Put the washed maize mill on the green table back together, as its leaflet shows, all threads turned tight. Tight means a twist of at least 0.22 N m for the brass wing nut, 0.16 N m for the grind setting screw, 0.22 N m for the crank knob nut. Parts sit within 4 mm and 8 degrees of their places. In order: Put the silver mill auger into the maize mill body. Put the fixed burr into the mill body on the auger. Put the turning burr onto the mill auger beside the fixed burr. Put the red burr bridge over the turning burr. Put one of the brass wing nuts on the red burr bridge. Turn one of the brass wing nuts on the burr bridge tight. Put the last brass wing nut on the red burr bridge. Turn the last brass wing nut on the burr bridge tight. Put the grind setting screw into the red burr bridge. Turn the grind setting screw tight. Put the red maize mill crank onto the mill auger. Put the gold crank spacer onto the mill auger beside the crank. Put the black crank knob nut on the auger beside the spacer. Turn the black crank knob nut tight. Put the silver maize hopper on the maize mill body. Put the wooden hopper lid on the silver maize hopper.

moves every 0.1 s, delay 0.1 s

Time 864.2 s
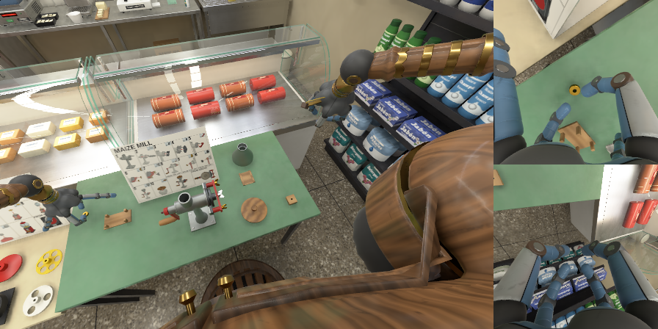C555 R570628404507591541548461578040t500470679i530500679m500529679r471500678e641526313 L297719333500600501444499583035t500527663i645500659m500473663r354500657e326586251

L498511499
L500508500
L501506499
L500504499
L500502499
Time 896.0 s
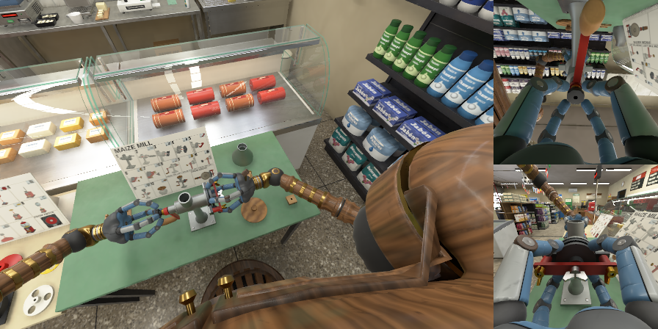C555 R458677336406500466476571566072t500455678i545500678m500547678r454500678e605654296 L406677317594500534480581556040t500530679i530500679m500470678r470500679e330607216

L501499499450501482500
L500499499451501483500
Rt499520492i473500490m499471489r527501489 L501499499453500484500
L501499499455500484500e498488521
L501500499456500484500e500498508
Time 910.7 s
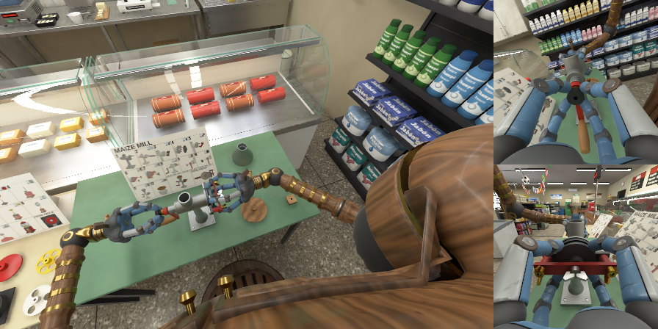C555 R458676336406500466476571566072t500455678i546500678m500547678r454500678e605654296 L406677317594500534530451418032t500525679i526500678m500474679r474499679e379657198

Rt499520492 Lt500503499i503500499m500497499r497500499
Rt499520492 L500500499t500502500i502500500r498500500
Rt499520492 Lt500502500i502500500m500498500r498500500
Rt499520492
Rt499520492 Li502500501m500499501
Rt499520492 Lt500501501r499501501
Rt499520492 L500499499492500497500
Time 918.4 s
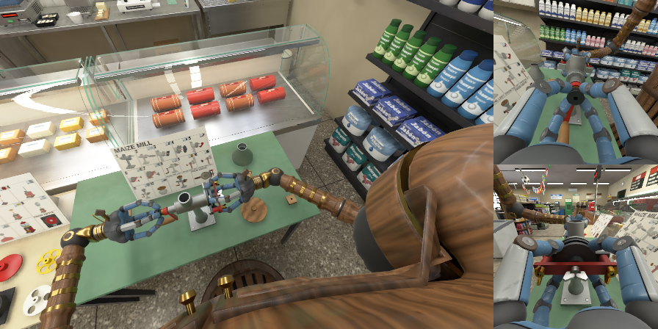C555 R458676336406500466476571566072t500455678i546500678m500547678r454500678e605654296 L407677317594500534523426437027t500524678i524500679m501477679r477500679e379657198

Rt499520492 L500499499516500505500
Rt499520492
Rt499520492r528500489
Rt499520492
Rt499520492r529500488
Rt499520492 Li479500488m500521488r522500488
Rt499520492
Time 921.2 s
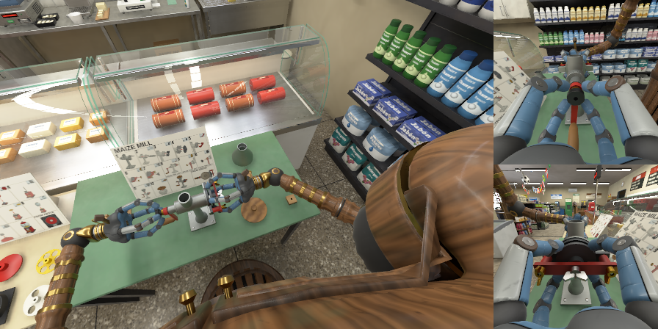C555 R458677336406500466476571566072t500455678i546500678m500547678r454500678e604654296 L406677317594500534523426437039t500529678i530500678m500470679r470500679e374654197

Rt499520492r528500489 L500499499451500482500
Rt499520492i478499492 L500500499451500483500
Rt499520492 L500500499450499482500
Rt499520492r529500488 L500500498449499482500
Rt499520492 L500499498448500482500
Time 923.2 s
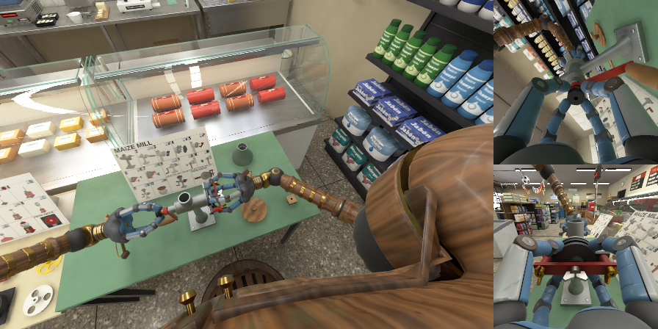C555 R458676335406500466476571566072t500455678i546500678m500547678r454500678e605654296 L407677317594500534511594468033t500527678i527500679m500473679r473500679e325592233

Rt499520492r528500489 L501499498507500503500t500501500i496500500m500505500r503500500
Rt499520492 L501499499530500510500t500496498i493500497m500508496r508500496
Rt499520492 L501499499542501515500t500485491i479500487m501522487r523500486
Rt499520492 L501499499545500516500t500476486i467501478m501534477r536499476
Rt499520492r529499488 L500500499546500516500t500474483i464501474m501537473r539498472
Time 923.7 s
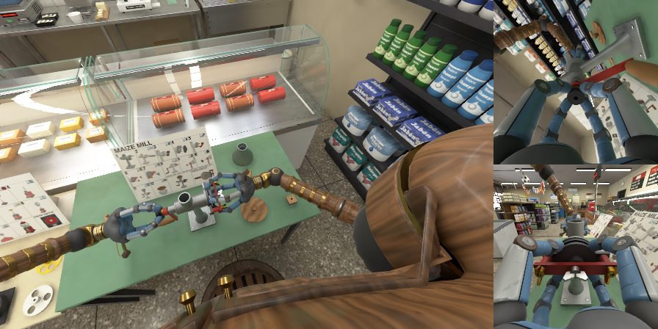C555 R458676335406500466476571566072t500455678i546500678m500547678r454500678e605654296 L407676317594500534504599490028t500524678i524500679m499477679r476501679e326596228

Rt499520492 L500500498546500516500t500475484i465501475m502536474r538498473
Rt499520492 L500499498545500516500m502536475
Rt499520492r528500489 L500499499545500516500i465502476
Rt499520492 L500499499545500516500e515525478
Rt499520492 L500499499545499516500
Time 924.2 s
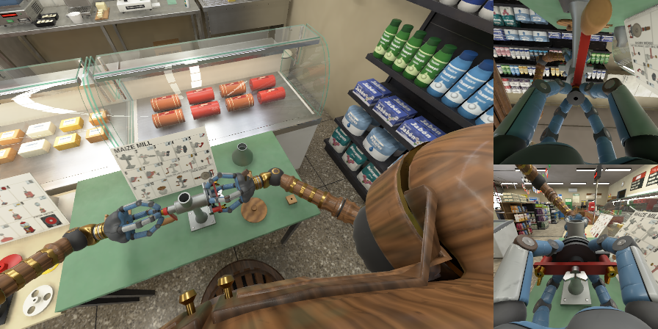C555 R458676335406500466476571566072t500455678i546500678m500547678r454500678e605654296 L407677317594500533476568569026t500523677i523499678m499477678r477501678e332611213

Rt499520492r529500488 L500499499535500512500
Rt499520492 L499499499516500506500
Rt499520492i478499492 Lt500477487i468503479m502533478r535497477
Rt499520492 Lt500477486i466503477m502535476r536497475
Rt499520492 Lt500475485i465503476m503536475r538497474
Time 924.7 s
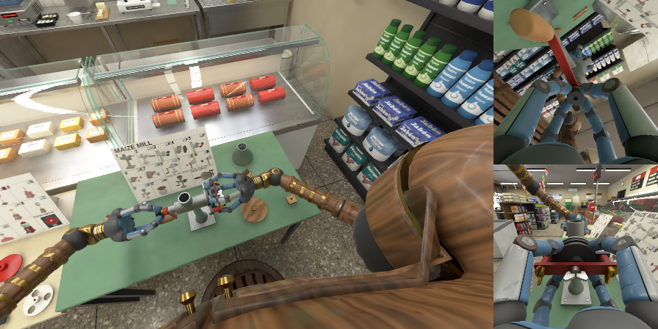C555 R458676335406500466476571566072t500455678i546500678m500547678r454500678e605654296 L407677317594501534467522592026t500523677i523499678m499477678r477501678e337619206

Rt499520492r528500489 L500499499505500501500
Rt499520492 L500499499514500504500
Rt499520492 L499499499520500507500
Rt499520492 L499499499523500508500
Rt499520492r529500488 L500499499523500508500
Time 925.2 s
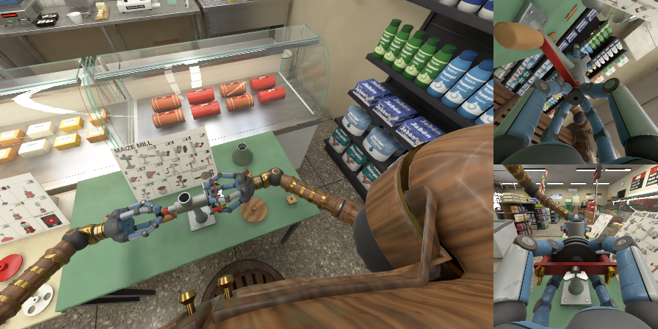C555 R458676335406500466476571566072t500455678i546500678m500547678r454500678e605654296 L407677317594500534466499594026t500523677i523499678m499477678r477501678e340622204

Rt499520492 L499499499523500508500i465504476r538496474
Rt499520492r529499488 L499499499523500508500
Rt499520492 L499499499523500508500
Rt499520492m497472489r530499488 L500499499523500508500i465506476m505536475r538494473
Rt499520492i476501492m498474490r529498488 L499499499523500508500
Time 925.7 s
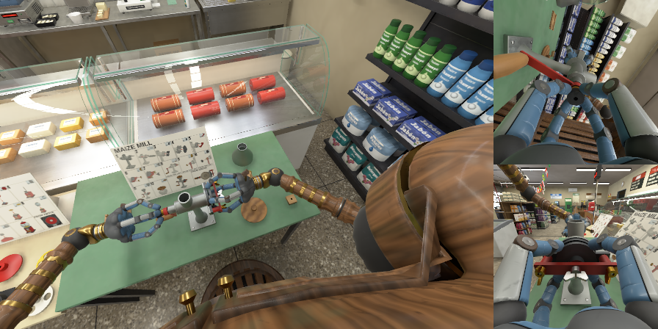C555 R458677335406500467476570567070t500455678i546499678m500545677r455501678e605654296 L407677317594500533470455584026t500523677i523498677m497477678r477502679e347630200

Rt499520492r528497489 L499499499523500508500
Rt499520492 L499499499523500508500i466508476m507537474r538493473
Rt499520492 L499499499520500507500
Rt499520492i476502491 L499499498514500505500t499476485i466511476m510537474r539490473
Rt499520492r528496488 L499499498510500504500
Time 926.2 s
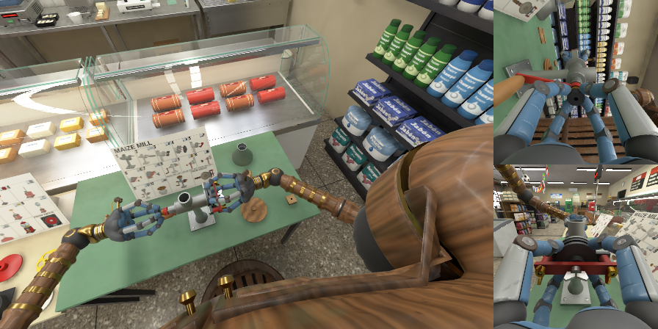C555 R458677335406500466476570567070t500455678i547498678m500545677r455501678e605654296 L407677317594500534478423561026t500523677i522496677m495477678r477504679e353637198

Rt499520492i476503491r528495488 L499499499509500504500t499476485i466512476m511536474r538488473
Rt499520492 L499499499509500503500
R500499499500500500500t499520492 L500500499497500499500t499476485i466514476m512537474
Rt499520492i475504491r528494488 Lt499476485m513537474r539487472
hold
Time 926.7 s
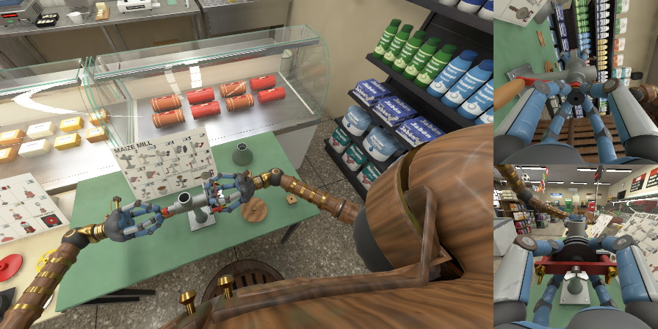C555 R458677335406500467476569568070t500455678i547499678m500546677r455501678e605654296 L407677317594500533480421558026t500523677i523498677m497477678r477503678e354638198

Rt499520492m498474490
Rt499520492
Lt499487493i481504489m504520489r521496488
L498499498t500501500i499500500m500501500r501500500
Li501500500m500499500r499500500
Lt500501500i501501500m501499500r499499500
Rt499520492r526495490 L500499499490500496500t500501499i501502499m502499499r499498499
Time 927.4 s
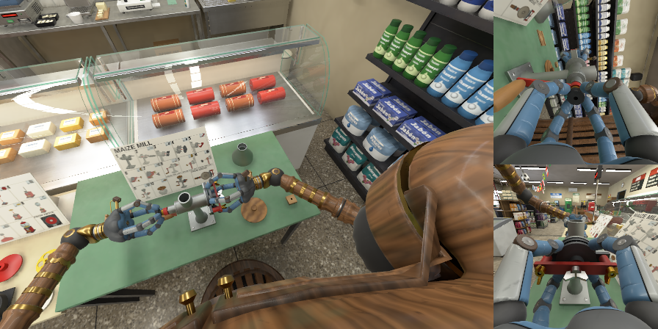C555 R458677335406500467476569568071t500455678i547500678m499546677r455500678e605654296 L406677317594500533480421558031t500526678i525496678m496475679r475504679e354638197

L500499499470500489500t500502499i502501499m501498499r498499499
L500500499457500485500t500493497i488503495m503513494r514497494
Rt499520492m501473489r528496488 L500500499453500483500t500483492i474502486m503527485r528497485
Rt499520492 L501499499463499487500t500475486i464502477m502538475r539498475
Rt499520492m503473489r527497489 L501500499483499495500i463498475m498537475r538501474
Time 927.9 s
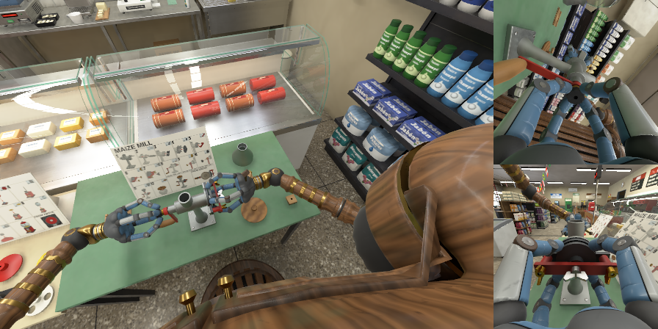C555 R458677335406500467476570567072t500455678i546501678m497547678r454498678e605654296 L406677317594499533467478592027t500524677i524502677m502477677r477499678e345628201

Rt499520492i475500490 L500501499496500499500i463495475m494536475r536504475
Rt499520492r527498489 L500501499t500476486i463493475m493536476r535506476
Rt499520493m505473490r528499489 Lm492536476
Rt499520492i476499491 Li463492476r535507476
Rt498520492 Li462492475
Rt498520492i475498491m506473490r528500489 Lm491537476r535508476
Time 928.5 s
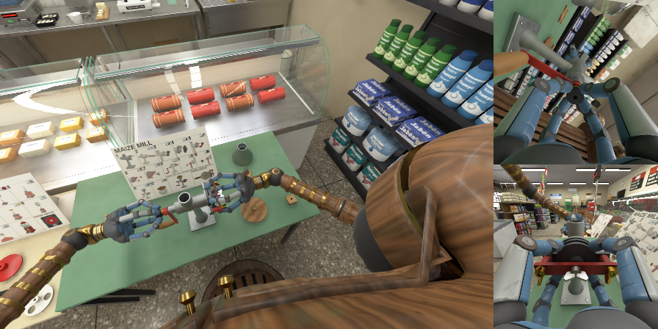C555 R458676336406500467476571567072t500455678i545501678m497547678r454498678e605654296 L406676317594500534467485593027t500523677i524502677m503477677r478498678e343626202

Rt498520492 Li462491474m491537475
Rt498520492 L501501499504500502500
Rt498520492m507473490 L501501499513500505500t501477486i463490474m491537475r535509475
Rt498520492 L501500499520500507500
Rt498520492i475498491r528500489 L501500499522500508500
Rt498521492 L501499499522500508500
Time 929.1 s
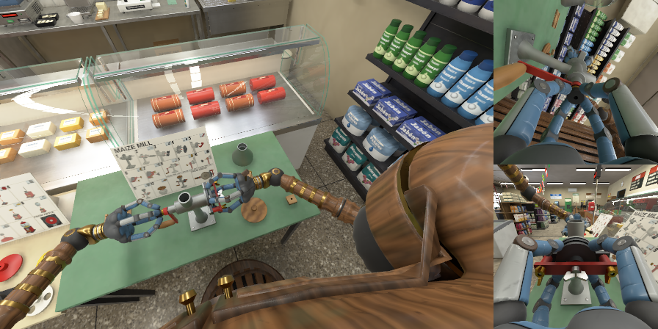C555 R458677335406500467476571566072t500455678i546501678m498546678r454499678e605654296 L406677317594500534469462587026t500523677i523498677m497477678r477503678e346629200

Rt498521491i474498490 L500499499522500507500t501477485i466496476m499536475r538503474
Rt498521492 L500499499522500508500t501477486i468498478m502536476r538501474
Rt498521492i474498490m506473489 L500499499522500508500
Rt498521492 L500498498522500508500t501477486i470503479m507535476r538496474
Rt498520492 L500499498522500508500i471505480m510535477r539494474
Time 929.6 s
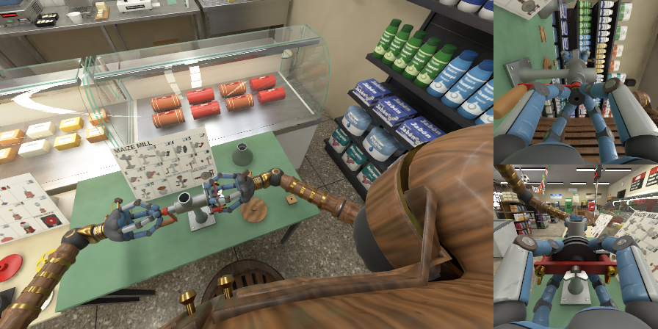C555 R458677335406500467476570567072t500455678i546499678m500547678r455500678e605654296 L406677317594499534477425562025t500523677i519492676m489478677r476508678e353637198

Rt498520492 L501499498522500509500i471507480m511535477r539493473
Rt498521492i473500490 L500499497522500509500i471508480r539492474
R500499499t498521492i473501490r527497489 L500499498523500508500i471509480m512535476r539491473
Rt499520492i472503490m500473490r526495489 L500499497524500509500i471511480m514535476r539489473e504504500
R501499499t499521492r526494489 L500500499491500497500t500476485i470515479m515534476r536487475e494495502
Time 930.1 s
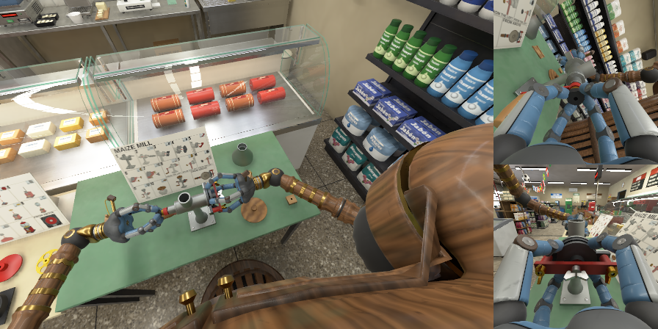C555 R458677335406500466476570568072t500455678i547498679m503547678r456502678e605654296 L407677317594499533490404525023t500523677i520488676m488480676r480511676e360643197

Rt499521492i472503489 L499500501i468519478m516533478r531483478
Rt499520492 Li467520478m516532478r531482478
Rt499520492 Li467521477m517533477r531481477
Rt499520492 Li467522476m518533477r531480477
Rt499520492i472503489r526495489 Lt500483490i472513483m513524485r525490484
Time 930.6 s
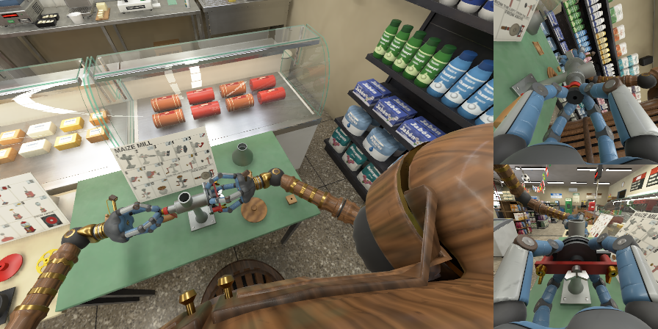C555 R458677335406500466476570567072t500455678i547499679m502547678r456501678e605654296 L407677317594500533486408537023t500523677i522489676m491480676r481510676e358642197

Rt499521492 L499501500500499501500t500495498i491504497m503508497r507496497
Rt499520492 L498501501t500501500i499499500m499500500r499501500
Rt499520492 Li501499500m499499500r499500500
Rt499520492r526494489 L499501501495500498500t500501499i501500499m501498499r499499499
R500499499t499520492 L500501500478500492500t500501499i503501499m502498499r499498499
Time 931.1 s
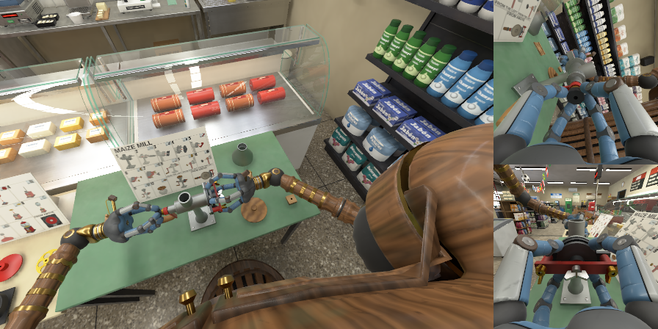C555 R458677336406500466476570567072t500455678i547499678m501547678r455500678e605654296 L406677317594500534486408538028t500526677i523488677m488478677r478512677e358641197

Rt499520492i472503489 L500500499460499486500t500503501i500512502m512497502r499488501
Rt499520492 L500500499453499484500t500503502m511496503r498489502
Rt499520492 L500500499457500485500m508497502
Rt499520492 L501500500475500491500i496502501
Lt500499500i499500500m500502500r503499499
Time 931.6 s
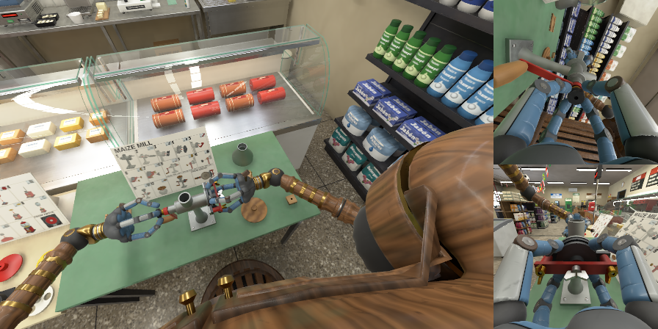C555 R459677335406500466476570567072t500455678i547499678m501547678r455500678e605654296 L406677317594500534469460586037t500530679i524500679m500473679r473501680e347631200

L502499499499500500500t500488495i485500492m500517492r519500491
Lt500478488i471500481m500531481r533500480
Lt500475484i463500473m500537474r540500472
Lt500482489i469499479m500531480r534499478
Lt500481489i467499478m500532479r536499477
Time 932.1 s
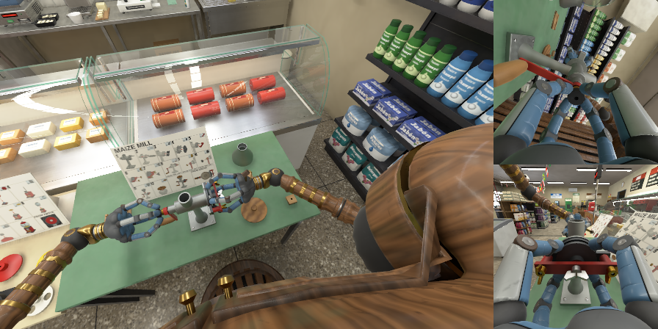C555 R458677335406500466476570567072t500455678i547500678m501547678r455500678e605654296 L406677317594501534469463587027t500524676i522500678m500477677r475500678e346630200

Lt500479487i464499475m499535476r539499474
L500499499502500501500
L500499499511500504500
L500499499519500506500m500535476
L500499499521499507500
Rt499520492i471503489r525494490 L500499499522499508500
L500499499522500509500i465502475m503535476r539496474
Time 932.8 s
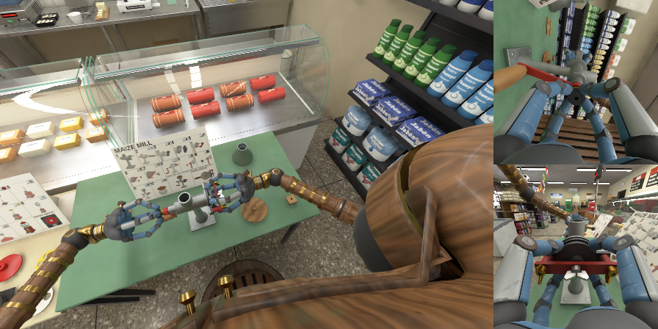C555 R458677335406500466476570567072t500455678i547500678m501547678r455500678e605654296 L406677317594500534472441576026t500523676i521499677m498477677r475502678e350634198

L500499499522500508500
L500499499522500508500i466506476m507535476r539491474
L500499499522500508500i467509476m510535476r539489473
L500499499523500508500i467511477m512535476r539487474
L500499499522500508500i467513477m514535476r538485474
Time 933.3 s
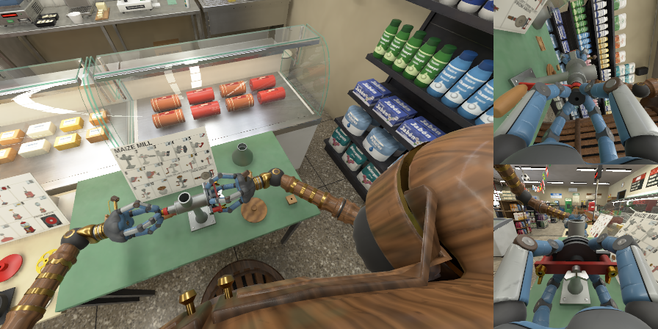C555 R458677335406500467476569568072t500455678i547499678m502547678r455500678e605654296 L406677317594500534484412545026t500523676i519493677m492477677r476508678e357640197

R501499499500500500500t499520492i471506488m500473489 L500499499492500498500i468516476m516535476r538482474
Lt499479488i468518476m518535476r538481474
Lm517535475r538481473
hold
Rt499520492m499472489 Lt499479487i466517475m515535475r537481473
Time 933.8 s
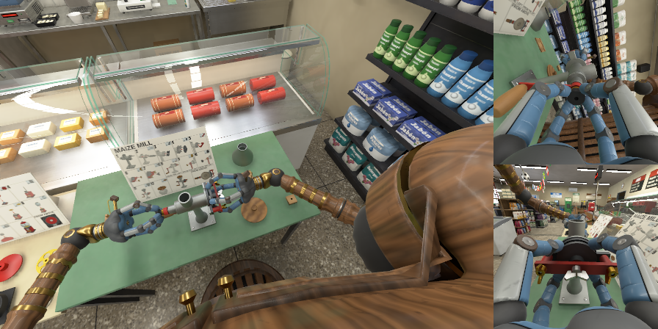C555 R459677335406500467476568569072t500455678i547499678m502547678r455500678e605654295 L406677317594500534484412545026t500523676i520494677m494477677r476506678e357640197

R500500499 L501500499500500500500
R498500498 L502500500496500498500t499479487i466519474m516535475r537479473
R497499498 L503499500494500498500t499488494i478506487m509521488r524491486
Lt500499499i497500499m500502499r502500499
L503500501t500501500i500499500m498499500r499502500
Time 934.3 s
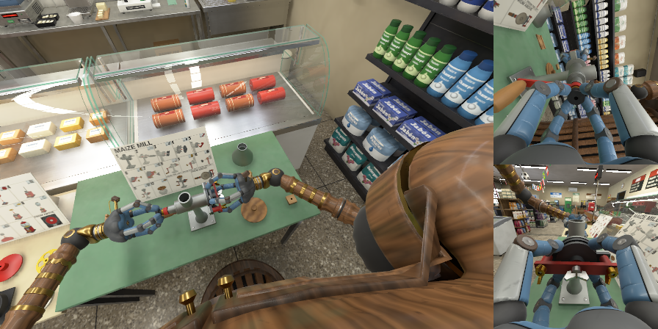C555 R458677336406500467476568569072t500455678i547499678m501547678r455499678e605654296 L406677317594500534481417552027t500524677i522495678m496477677r476504678e355639197

Lt500501500i501500500m499499500r499501500
L503499500501500500500t500502500i502501500m501499500r499500500
Lt500502500i502501500m501498500r499500500
Lt500509501i512503500m503491500r491497500
Lt500510501i513504500m505488500r490495499
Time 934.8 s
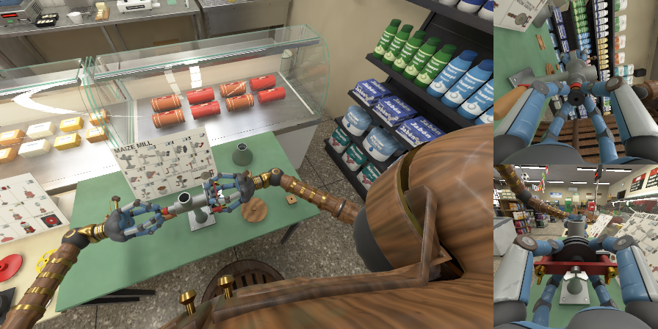C555 R458677335406500467476569568072t500455678i547500678m500547678r455498678e605654296 L407677318594500534481416551034t500527677i524495678m494474678r473506679e356639197

Lt500506501i510504501m505491501r493496500
Lm503496501r497497500
Lt500500501m501500501
Rt499520492i474502490r524497490
L499499498i500501500
L495499497
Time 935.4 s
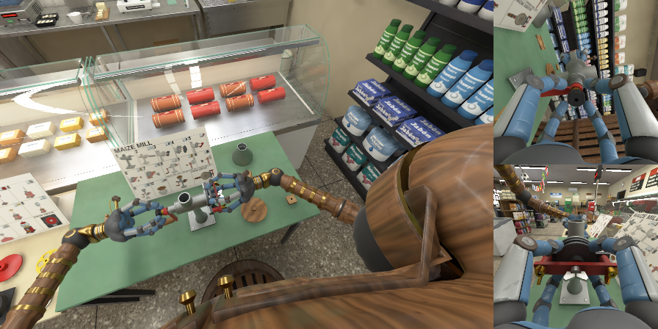C555 R458677335406500467476569568072t500455678i544501677m500547678r455498678e605654296 L407677317594500534482416551052t500536679i536499679m500464679r464500678e356639197

L489500495
L484500493
R498500497 L481499492
Rt499520492i475501490r525498490 L480499492
L484500494
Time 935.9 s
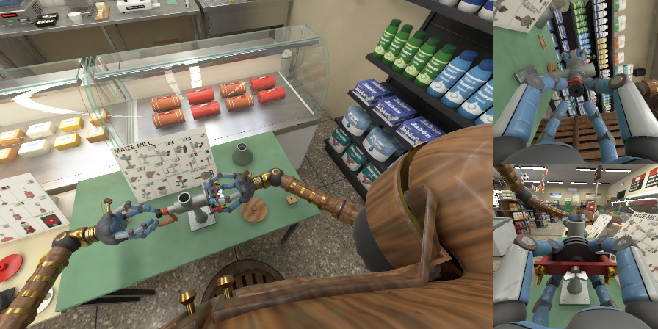C555 R458677335406500467476569568072t500455678i544501677m500547678r455498678e605654296 L399677314594500534482416551051t500536679i536500679m500464679r464500678e354638196

L493499496
hold
Rt499520492i475500490r524499490
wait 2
L500500499
hold
Rt499520492i475499490r524500490 L501500500
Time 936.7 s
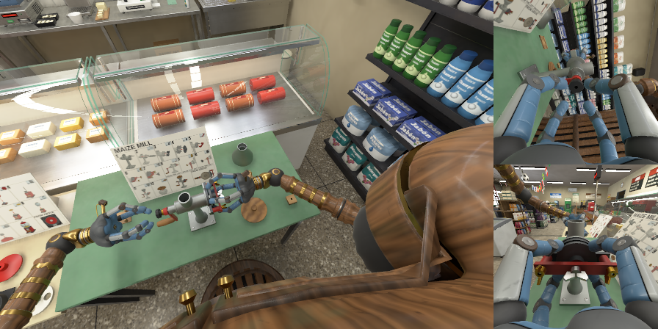C555 R458677335406500467476569568072t500455678i544501677m500547678r455498678e605654296 L396677313594500534482416551051t500536679i536500679m500464679r464500678e354637196

hold
hold
hold
R498500497497499499500
R498500497493499497500
R498500497491500497500
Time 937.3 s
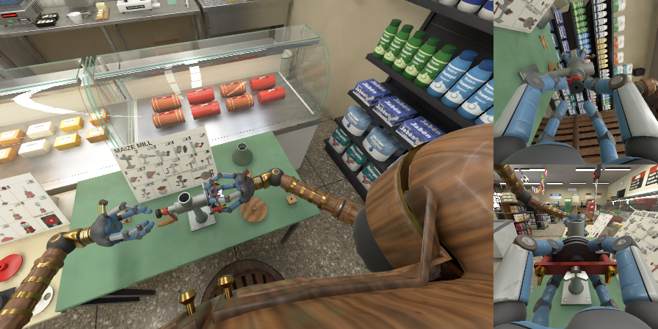C555 R458677335406500467477572565072t500455678i545499677m502547678r456500677e605654296 L396677314594500534482416551051t500536679i536500679m500464679r464500678e354637196

R498500497491500497500
Rt499521492i475502491m498472490
Rt499516494i480501493m499479492r519499493
Rt500505498i493500498m500493498r507500498
Rt500499500i500499500m501500500r500501500
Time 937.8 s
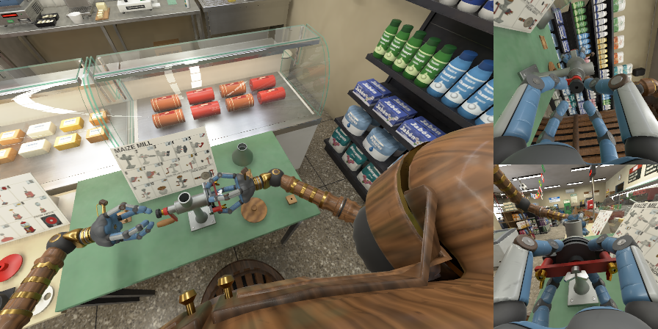C555 R458677335405500467480579558072t500455678i546499678m500547678r455499678e606653297 L396677314594500534482416551051t500536679i536500679m500464679r464500678e354637196

Rt500499500i500499500m501501500r499501500
Rt500499500i500499500m501501500r499500500
Rt500498500i501500500m500502500r499500500
Rt500494500i505500500m500505500r495500500
Rt500489500i510501500m499509500r489500500
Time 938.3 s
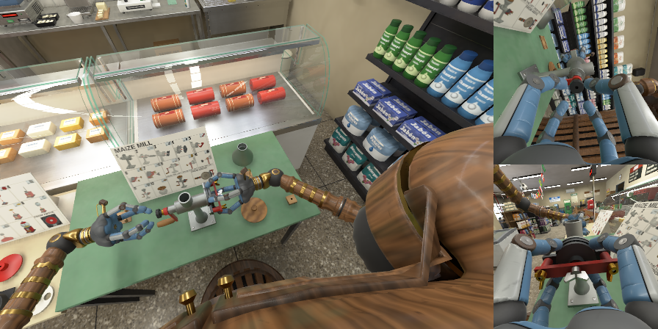C555 R458677335406500467480579558079t500452678i549499678m501550678r452500678e606653297 L396677314594500534481416551051t500536679i536500679m500464679r464500678e354637196

Rt500491500i511501500m499507500r491500500
Rt500496501i506501501r495500501
Ri501500501m500501501
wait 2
R502499500i499500500
R503499500
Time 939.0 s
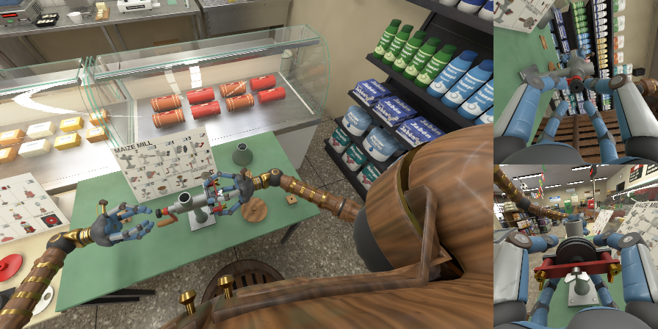C555 R458677335406500467480579558096t500442679i558500679m500558679r442500679e606653298 L396677314594500534481416551051t500536679i536500679m500464679r464500678e354637196

R508500502
R513500504
R521499506
R528499508
R532500510
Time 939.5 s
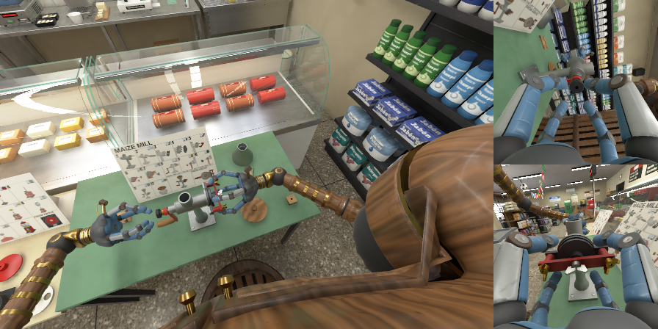C555 R463677337406500467480579558095t500442679i558500679m500558679r443500679e609652297 L396677314594500534481416551051t500536679i536500679m500464679r464500678e354637196

R530500510
R519499506
hold
hold
R500500499
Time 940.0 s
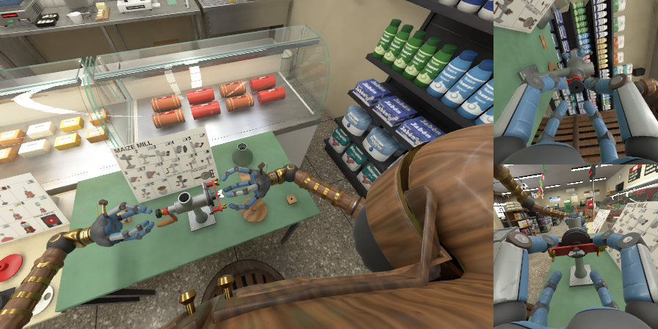C555 R475677341406500467480579558095t500442679i558500679m500558679r443500679e613649294 L396677314594500534481416551051t500536679i536500679m500464679r464500678e354637196

hold
hold
R502500500
hold
R502500500
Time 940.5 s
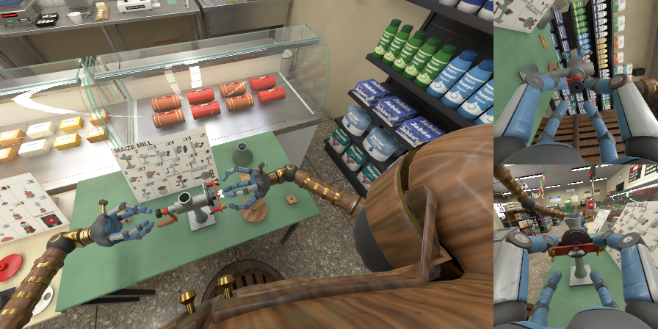C555 R475677341406500467480579558095t500442679i558500679m500558679r443500679e613649294 L396677314594500534481416551051t500536679i536500679m500464679r464500678e354637196

hold
hold
hold
R503497502501500499500t500506500i495500500m500494500r505500500
R505495506502500497500t500512500i489500500m500489500r511500500
R505494515503500493500t500508500i492500500m500492500r508500500
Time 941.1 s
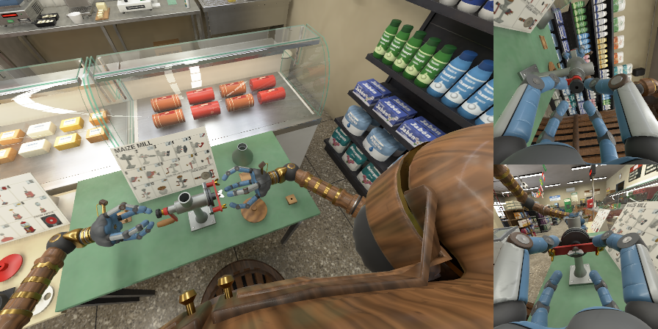C555 R476676342406502467481579559089t500446679i555500679m500555679r445500679e614648295 L396677314594500534481416551051t500536679i536500679m500464679r464500678e354637196

R503495524505500489500t500506498i491500498m500491498r509500498e511477534
R502496533507500486500t500503500i498500500m500497500r502500500
R501497540508500483500t500504499i496500499m500496499r504500499
R502497541509500481500t500510497i486500496m500486496r514500496
R503498540509500481500t500501500i499500500m500498500r501500500
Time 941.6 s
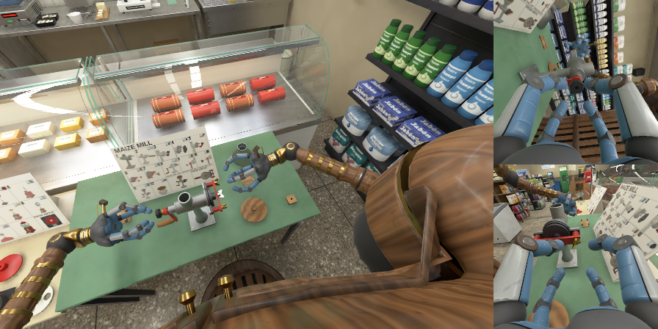C555 R477676359410529467500574567069t500456678i545500678m500545678r455500678e618635314 L396677314594500534481416551051t500536679i536500679m500464679r464500678e354637196

R504498538509501480500t500506499i491500498m500491498r509500498e500446554
R504498537510502480500t500495502i506500502m500507502r494500502e496441553
R505499535511504480500i505500502r495500502e494440546
R505501534513507481500m500507502e492438541
R506501533514508482500
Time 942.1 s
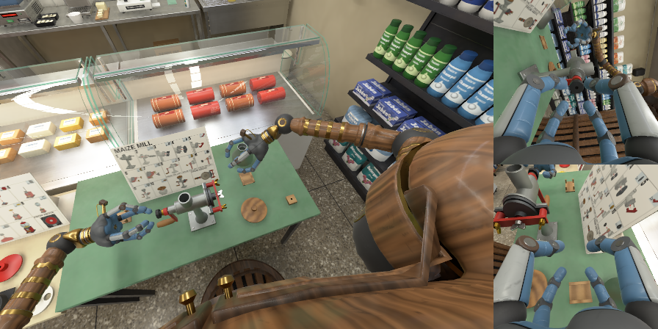C555 R479677381427566479527555579067t500456679i543500678m500543678r457500678e618605342 L396677313594500534481416551051t500536679i536500679m500464679r464500678e354637196

R506501532514508482500
R506501532513508481500
R506502532511507480500
R506504534508505479500
R507506535505503477500e448468530
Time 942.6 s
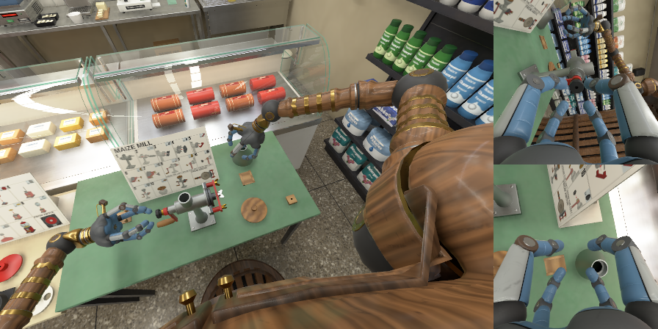C555 R483679400454589505552522583069t500456679i545500679m500545679r455500679e605573362 L396677313594500534481416551051t500536679i536500679m500464679r464500678e354637196

R507507534502502477500e443474528
R507508531498500478500
R506510524496500481500
R505510518496500484500
R505510510497500489500
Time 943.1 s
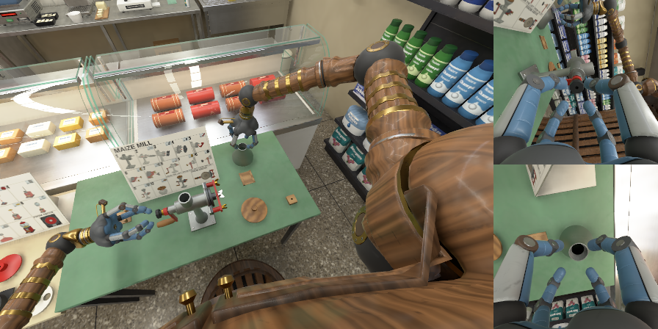C555 R487684417490599504557502582069t500456679i545500679m500545679r455500679e579563374 L396677313594500534481416551051t500536679i536500679m500464679r464500678e354637195

R504508504498500493500
R503505501
hold
hold
hold
R501506499
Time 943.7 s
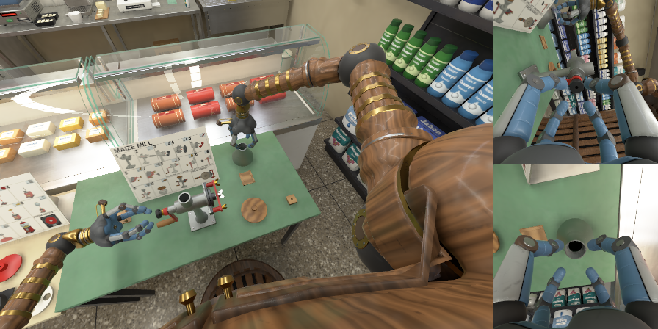C555 R488687419499600501557499582069t500456679i545500679m500545679r455500679e569565376 L396677313594500534481416551051t500536679i536500679m500464679r464500678e354637195

R501513499499500500500
R501516498e492510501
R501515499e492508501
R501513499e493511501
R501512499
